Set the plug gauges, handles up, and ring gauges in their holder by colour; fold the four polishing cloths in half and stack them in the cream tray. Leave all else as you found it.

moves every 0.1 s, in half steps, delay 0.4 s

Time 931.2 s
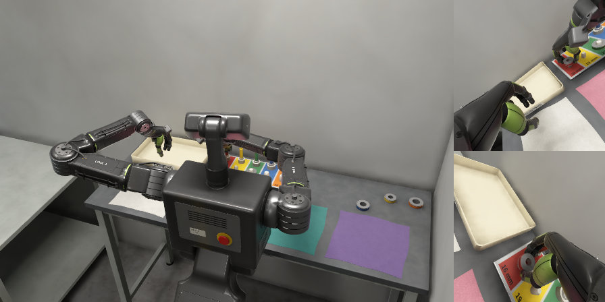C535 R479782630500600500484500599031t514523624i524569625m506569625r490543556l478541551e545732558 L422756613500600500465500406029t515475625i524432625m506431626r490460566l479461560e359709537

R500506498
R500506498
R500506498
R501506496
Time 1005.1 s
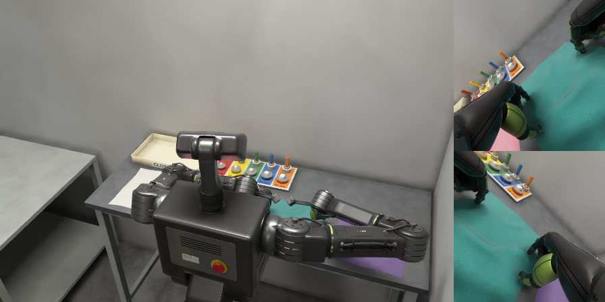C535 R566790537500600500522500598026t516518625i516575626m506543573r490540565l479539558e612730457 L520791555500600500452500412043t515493625i515413626m506456574r490460566l478461559e439755565

hold
hold
R498498500 L498500498
R498502500 L498502498
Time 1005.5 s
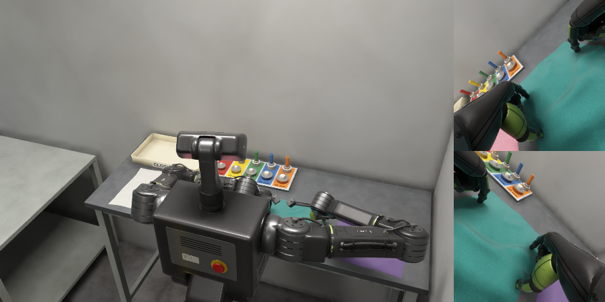C535 R566791537500600500522500598049t515503624i515590626m506543575r490540566l478539559e612731457 L520792555500600500452500412049t516497624i515409626m506456574r490460566l479461560e439755565

R498504500 L498504500
R498504500 L498504500
R498504500 L498506500
R496506497 L498506500
R496506497 L496504499
R498506498 L496506499
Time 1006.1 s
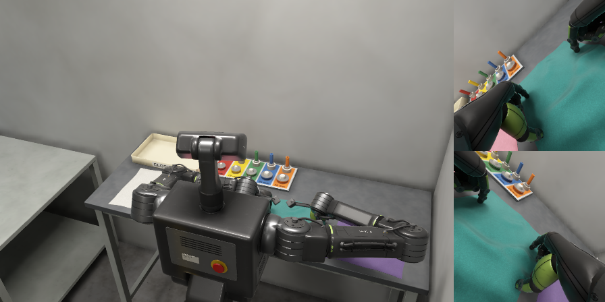C535 R566792537500600500522500598049t515503624i515590626m506543575r490540566l478539559e611731457 L520793555500600500452500412049t516497624i515409626m506456574r490460566l479461560e438756565

hold
L498506500502500500500t499500500
Rt500499500i501501500
L496506499
